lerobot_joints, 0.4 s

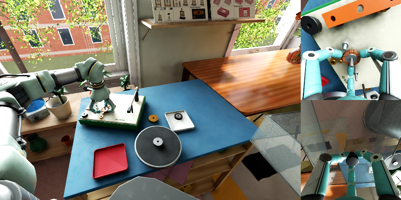R joints 126 60 -94 107 -119 142 86, 398 -333 302, 0 0 -100, 0 100 0, 15, tips 0 -13 144, 14 10 144, -13 10 145. L joints 89 67 -92 88 -124 105 18, 483 469 53, 0 0 -100, 87 50 0, 45, tips 0 30 133, 26 -16 133, -26 -16 133. Torso joints 250. Base. Head 24 38. Camera 104 35 533, 72 32 -62, 41 -91 0
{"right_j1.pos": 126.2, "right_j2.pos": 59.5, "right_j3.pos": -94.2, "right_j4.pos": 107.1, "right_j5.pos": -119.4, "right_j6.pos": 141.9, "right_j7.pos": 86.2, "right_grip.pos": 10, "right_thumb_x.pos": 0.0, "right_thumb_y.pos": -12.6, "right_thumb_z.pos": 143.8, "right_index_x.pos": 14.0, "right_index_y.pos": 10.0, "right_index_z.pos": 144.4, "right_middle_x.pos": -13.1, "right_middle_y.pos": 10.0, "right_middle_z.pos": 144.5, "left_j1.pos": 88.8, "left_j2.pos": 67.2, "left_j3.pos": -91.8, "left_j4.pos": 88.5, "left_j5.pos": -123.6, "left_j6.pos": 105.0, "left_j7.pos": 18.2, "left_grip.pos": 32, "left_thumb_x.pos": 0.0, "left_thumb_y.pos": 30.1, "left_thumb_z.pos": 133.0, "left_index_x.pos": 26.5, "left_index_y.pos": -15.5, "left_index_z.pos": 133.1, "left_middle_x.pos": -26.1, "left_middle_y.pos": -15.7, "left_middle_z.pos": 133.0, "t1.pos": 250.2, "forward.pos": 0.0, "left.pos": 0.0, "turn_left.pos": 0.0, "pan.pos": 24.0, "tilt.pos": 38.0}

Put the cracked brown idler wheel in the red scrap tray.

{"right_j1.pos": 126.4, "right_j2.pos": 59.3, "right_j3.pos": -94.3, "right_j4.pos": 106.8, "right_j5.pos": -119.4, "right_j6.pos": 142.1, "right_j7.pos": 86.0, "right_grip.pos": 29, "right_thumb_x.pos": 3.0, "right_thumb_y.pos": 15.5, "right_thumb_z.pos": 123.8, "right_index_x.pos": -32.7, "right_index_y.pos": -14.3, "right_index_z.pos": 81.4, "right_middle_x.pos": 33.0, "right_middle_y.pos": -13.4, "right_middle_z.pos": 92.0, "left_j1.pos": 88.0, "left_j2.pos": 67.0, "left_j3.pos": -91.7, "left_j4.pos": 88.2, "left_j5.pos": -123.5, "left_j6.pos": 104.0, "left_j7.pos": 18.6, "left_grip.pos": 29, "left_thumb_x.pos": 0.0, "left_thumb_y.pos": 32.3, "left_thumb_z.pos": 133.8, "left_index_x.pos": 21.9, "left_index_y.pos": -12.6, "left_index_z.pos": 132.4, "left_middle_x.pos": -24.2, "left_middle_y.pos": -14.2, "left_middle_z.pos": 132.3, "t1.pos": 250.3, "forward.pos": 0.0, "left.pos": 0.0, "turn_left.pos": 0.0, "pan.pos": 23.9, "tilt.pos": 38.0}
